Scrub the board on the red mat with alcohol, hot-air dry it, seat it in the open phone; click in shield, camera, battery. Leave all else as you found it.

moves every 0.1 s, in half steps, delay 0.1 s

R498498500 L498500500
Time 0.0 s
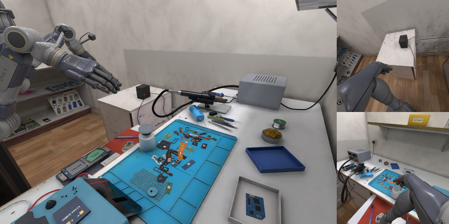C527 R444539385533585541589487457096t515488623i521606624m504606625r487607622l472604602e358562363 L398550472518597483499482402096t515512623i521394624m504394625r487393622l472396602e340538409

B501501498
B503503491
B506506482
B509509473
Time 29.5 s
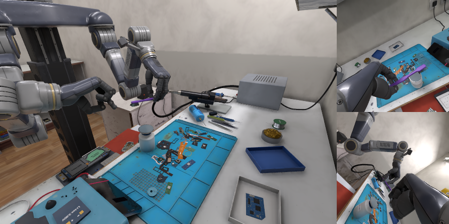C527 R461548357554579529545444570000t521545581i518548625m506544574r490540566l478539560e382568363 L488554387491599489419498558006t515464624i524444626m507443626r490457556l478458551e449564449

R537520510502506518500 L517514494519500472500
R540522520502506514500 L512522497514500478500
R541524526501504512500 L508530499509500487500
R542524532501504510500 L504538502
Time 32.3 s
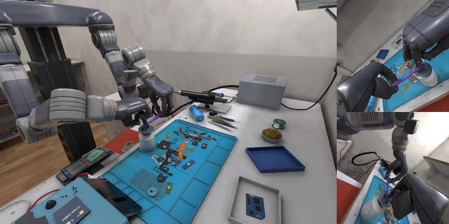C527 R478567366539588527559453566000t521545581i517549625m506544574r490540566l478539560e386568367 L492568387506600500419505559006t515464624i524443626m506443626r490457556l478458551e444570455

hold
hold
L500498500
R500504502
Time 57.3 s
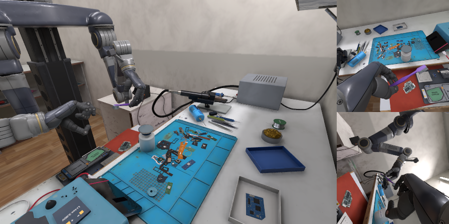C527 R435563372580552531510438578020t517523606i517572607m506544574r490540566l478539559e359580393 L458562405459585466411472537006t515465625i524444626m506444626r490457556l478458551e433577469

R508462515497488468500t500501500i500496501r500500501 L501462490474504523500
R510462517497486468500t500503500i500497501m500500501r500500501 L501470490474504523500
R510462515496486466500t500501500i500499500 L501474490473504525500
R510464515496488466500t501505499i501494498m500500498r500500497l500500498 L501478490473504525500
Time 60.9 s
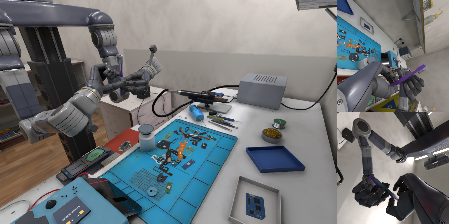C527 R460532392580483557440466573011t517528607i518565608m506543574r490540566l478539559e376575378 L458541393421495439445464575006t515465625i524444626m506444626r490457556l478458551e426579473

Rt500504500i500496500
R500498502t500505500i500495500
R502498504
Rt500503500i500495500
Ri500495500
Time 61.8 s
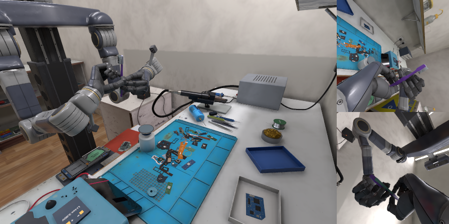C527 R460532392580483557440466573002t517533607i518557608m506543574r490540566l478539559e377575378 L458541393421495439445464575006t515465625i524444626m506444626r490457556l478458551e426579473

Rt501508495i501493495
Rt500507497i501494497m500500497r500500497l501501497
Rt500507497i501493497m500500497r500500497l501500497
Rm500500497r500500497
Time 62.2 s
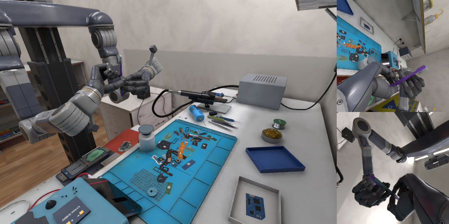C527 R460532392580483557441466573000t517535605i519556607m507544570r490540562l479540556e377575378 L458541393421495439445464575006t515465625i524444626m506444626r490457556l478458551e425579473

Rt501508497i501492497m500500497r500500497l500500498
Rm500500497r500500497l500500498
hold
Rm500500497r500501497l500501498
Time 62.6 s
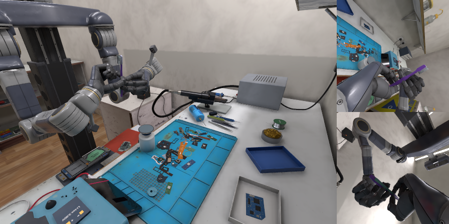C527 R460532392580483557440466573000t517535606i519556608m507544567r491540559l479539554e377575378 L458541393421495439445464575006t515465625i524444626m506444626r490457556l478458551e426579473

hold
hold
Ri502492495m500501498r499501499l500501499 Lt501490497i499505498m500504498
Lt501500500i500501500m500501500
Lt500502500i500499500m500499500
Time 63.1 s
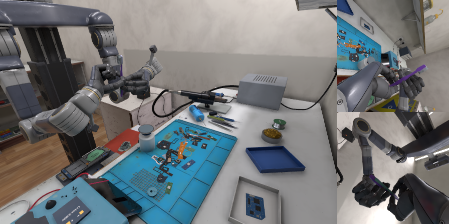C527 R460532392580483557440466573000t518535606i519556608m507544564r490541557l478541552e377575378 L458541393421495439445464575007t514465625i524443626m506443626r490457556l478458551e426579473

Rm500501499r500502499l500501499 Lt500503500i500497500m500497500
Lt500503500i500496500m500496500
Lt500507499i500491499m500492499r500501502l500501501
Li500491499m500492499r500500504l501502505
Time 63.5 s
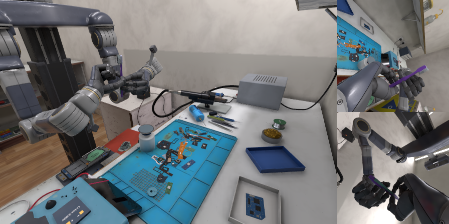C527 R460532392580483557441466573000t518535606i520556607m507545563r490543556l478542551e377575378 L458541393421495439445464575016t514469625i524439626m506438626r490457556l478459551e426579473

Lr500501504l501501504
Lt501502500i500497500r500503504l501502504
Lr500503504l501501504
L502500504r500501504l500501504
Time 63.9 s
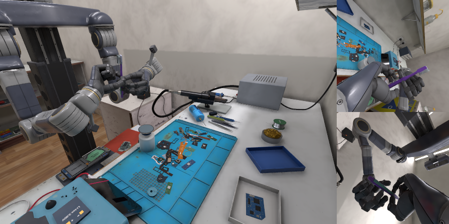C527 R460532392580483557441466573000t517535606i520556607m507545563r490543556l478542551e377575378 L458541393421495439445464575027t515474624i524432625m506432625r490460562l479461556e426579473

L509500511m500501500r500500504l500499503
L520500518r500500502l500500502
L531502527r500500502
L538502532
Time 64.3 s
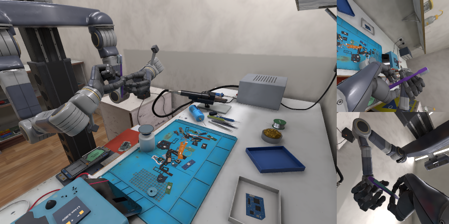C527 R460532392580483557441466573000t517535606i520556607m507545563r490543556l478542551e377575378 L461541396421495439445464575027t515474624i524432625m506433625r490460565l478461559e428579472

L538500532
L529500523
hold
L500498502
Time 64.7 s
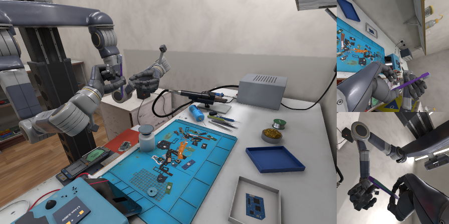C527 R460532392580483557441466573000t517535606i520556607m507545563r490543556l478542551e377575378 L469541402421495439445464575027t515474624i524432625m506433625r490460566l478461560e431578471

hold
hold
L507498511503500492500
R498502502498500502500 L519498524506500483500
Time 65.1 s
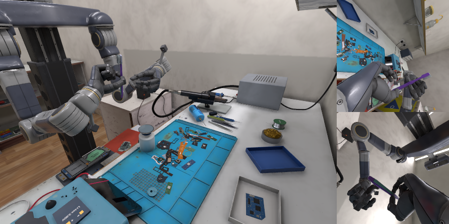C527 R460532392580483557441466573000t517535606i520556607m507545563r490543556l478542551e377575378 L470541403421499439443466575027t515474624i524432625m506433625r490460566l478461560e432578470

R495516507493502513500 L530498537507500475500
R491530511486506524500 L537496546511500469500
R491536513483508530500 L540496550512500466500
R492538515483508532500 L539496548512500464500e547484511
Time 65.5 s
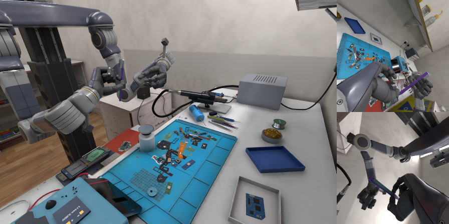C527 R459540394584504554451464579000t517535606i520556607m507545563r490543556l478542551e374576379 L479542413423523440436474572027t515474624i524432625m506433625r490460566l478461560e441575469

R492538515483508530500t502507497 L539496546510500465500e547486527
R492538515483508530500 L539496548510500467500e546486535
R493538513483508530500 L537496548512500466500e543484540
R493538513483506530500 L537496546512500464500e537484542
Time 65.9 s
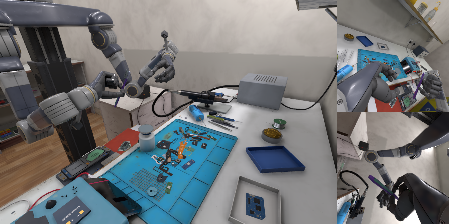C527 R458550397583530547464465586001t518535606i520555607m507545563r490543556l478542551e370577381 L488542424433547443430485570027t515474624i524432625m506433625r490460566l478461560e451572476

R492538515483506530500 L537496546510500465500e533484547
R492538515483508530500 L535496546510500467500e528484549
R494538515483508530500 L535496546512500466500e524482552
R494538515483508530500 L535496546512498466500e520482554
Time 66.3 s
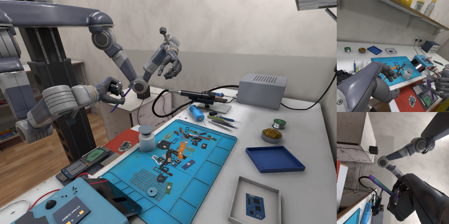C527 R457558399577552538475469592001t518535606i520555607m507545563r490543556l478542551e369578382 L496542433446566448428496569027t515474624i524432625m506433625r490460566l478461560e457568487

R494538515483506530500 L537498546510498467500e514482557
R496538515483506530500 L535498546510500467500e510482553
R496538517483508530500 L535498546512500464500e506484540
R494540515483508530500 L535498546512500464500e503490526
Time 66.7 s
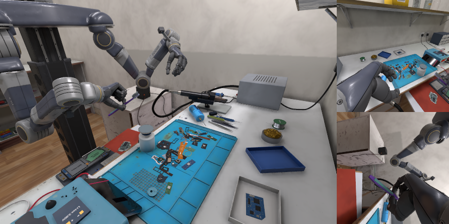C527 R455569403562575524489478597001t518535606i520555607m507545563r490543556l478542551e370578382 L507543445469584455429510569027t515474624i524432625m506433625r490460566l478461560e459564499

R494540515483508530500 L533498545510500467500e502494520
R496540515483508530500 L535498544510500467500
R498538514483508530500 L535498546512500466500
R496540515483506530500 L533500547512498466500
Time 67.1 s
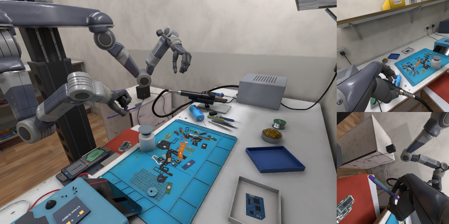C527 R454578405546588512497488599001t518535606i520555607m507545563r490543556l478542551e373577380 L515543455488592462432521571027t515474624i524432625m506433625r490460566l478461560e459563503

R496540515483508530500 L533500545512498464500
R496540515483508530500 L533500545512500464500
R498542514483506530500 L537502546510500467500
R500546514485508528500 L541506548509498469500
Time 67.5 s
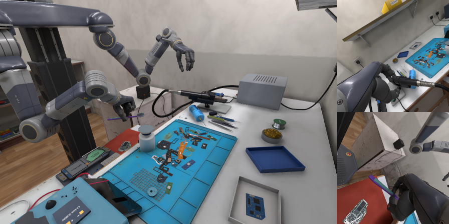C527 R453589408521598496505503600001t518535606i520555607m507545563r490543556l478542551e378575379 L525544467516594471440533573027t515474624i524432625m506433625r490460566l478461560e457564505

R503550512490506519500 L554516548506488477500
R505552510495502511500 L566524551499478488500
R507556505 L574528554495474494500
R507558505500500500500 L577528556495474494500
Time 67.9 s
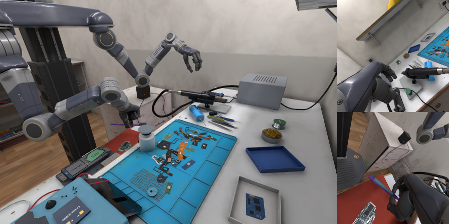C527 R454600410513599492506507600001t518535606i520555607m507545563r490543556l478542551e379575380 L539549477527593474433538564027t515474624i524432625m506433625r490460566l478461560e455565506

R506548503 L576530554495474492500e505494506
R506534501 L578532554495476492500
R502518502 L578534550495476492500
R498506500 L577538544495478492500
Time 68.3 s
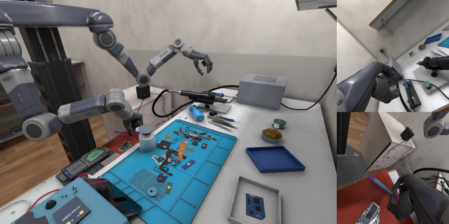C527 R456608411513599492506507600001t518535606i520555607m507545563r490543556l478542551e378576381 L557557490536590476425543549027t515474624i524432625m506433625r490460566l478461560e457563506

L579544538495480492500
L576548532495482490500
L563540523497486492500
R498498500 L546530517497490494500
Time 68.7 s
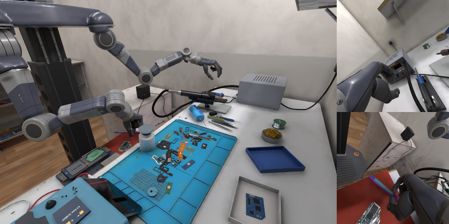C527 R456608410514599492506507600001t518535606i520555607m507545563r490543556l478542551e378576381 L575568498544587479421549537027t515474624i524432625m506433625r490460566l478461560e462560505

L523514508
L504502502500498498500
hold
hold
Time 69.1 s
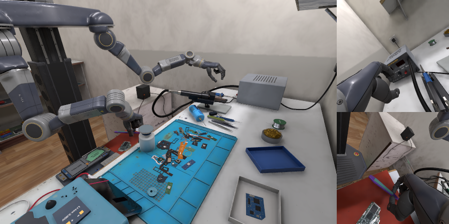C527 R456608411514599492506507600001t518535606i520555607m507545563r490543556l478542551e378576381 L578569499545587479421550536027t515474624i524432625m506433625r490460566l478461560e463559505

hold
hold
L498496498
R498498498 L496496496
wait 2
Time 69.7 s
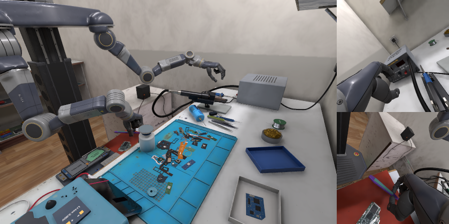C527 R456608410514599492506507600001t518535606i520555607m507545563r490543556l478542551e378576381 L577569499545587479421550536027t515474624i524432625m506433625r490460566l478461560e463560505

hold
R500510498 L498496500
R502522498
R500522498
